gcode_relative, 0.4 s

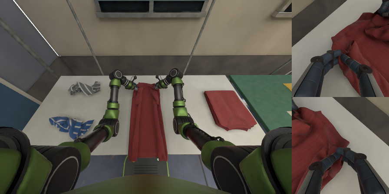R 693 -96 853, 52 33 -79, 73 -65 21, 0, tips 0 -6 145, 12 -2 145, -12 7 147. L 682 91 854, 53 -31 -79, -71 -67 -21, 0, tips 0 8 146, 12 -6 147, -12 -6 147. Base. Head 0 55. Camera 107 0 1518, 57 0 -82, 0 -100 0

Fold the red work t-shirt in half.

T1 G91 G1 X-3.2 Y0.0 Z3.6 A0.0 B-0.7 C0.2 S0.0
T2 G91 G1 X-3.1 Y0.0 Z3.4 A-0.5 B-0.8 C-0.3 S0.0
T2 M100 (thumb) 0.0 -2.3 -2.1
T2 M100 (index) 0.0 2.0 -1.1
T2 M100 (middle) 0.0 2.0 -1.0
